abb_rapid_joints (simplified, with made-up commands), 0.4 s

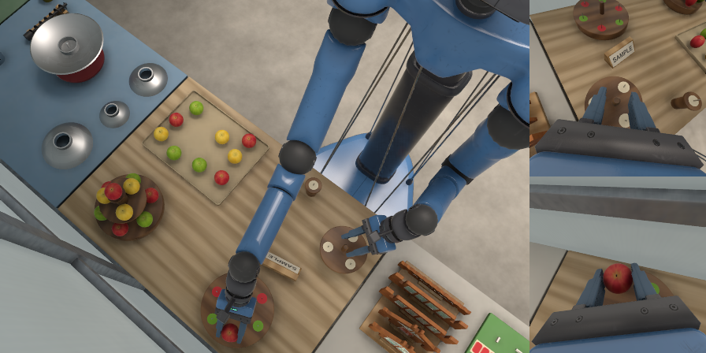R joints -13 46 50 9 -51 167, 816 -15 101, 66 28 -70, 40 -92 0, 47. L joints -5 -12 141 22 -91 154, 429 97 133, 52 -43 -73, -63 -77 0, 40. Torso joints 646. Base. Camera 760 61 1373, -26 -21 -94, -62 78 0
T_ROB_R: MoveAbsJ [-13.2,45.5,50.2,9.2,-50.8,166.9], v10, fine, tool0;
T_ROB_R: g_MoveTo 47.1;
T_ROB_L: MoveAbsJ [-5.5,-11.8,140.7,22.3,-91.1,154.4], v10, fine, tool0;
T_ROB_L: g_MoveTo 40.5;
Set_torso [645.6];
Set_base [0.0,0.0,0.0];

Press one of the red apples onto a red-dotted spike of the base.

T_ROB_R: MoveAbsJ [-13.7,47.9,43.8,9.8,-46.3,166.3], v80, fine, tool0;
T_ROB_R: g_MoveTo 41.0;
T_ROB_L: MoveAbsJ [-5.4,-11.8,140.6,22.5,-91.2,154.3], v10, fine, tool0;
